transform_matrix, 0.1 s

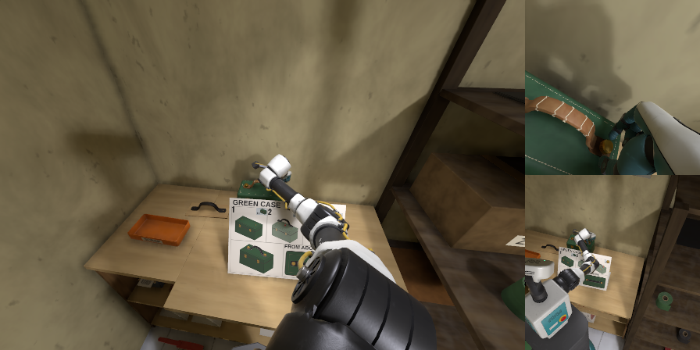R 405 -717 946, 0 1 -100, 36 -93 0, 15, tips 15 26 124, 15 68 126, 6 43 69, -10 41 62, -22 39 56. Base. Head -54 37. Camera 41 -78 1568, 47 -65 -60, -81 -58 0
matrix: 0.933 0.359 0.005 0.405 0.359 -0.933 0.007 -0.717 0.007 -0.005 -1.000 0.946; gripper: 0.015; thumb: 0.015 0.026 0.124; index: 0.015 0.068 0.126; middle: 0.006 0.043 0.069; ring: -0.010 0.041 0.062; little: -0.022 0.039 0.056
base: 0.000 0.000 0.000
head: -0.951 0.641

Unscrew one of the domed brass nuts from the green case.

matrix: 0.999 -0.037 -0.002 0.406 -0.037 -0.999 0.002 -0.716 -0.002 -0.002 -1.000 0.946; gripper: 0.014; middle: 0.006 0.043 0.070; ring: -0.010 0.040 0.064; little: -0.022 0.040 0.058
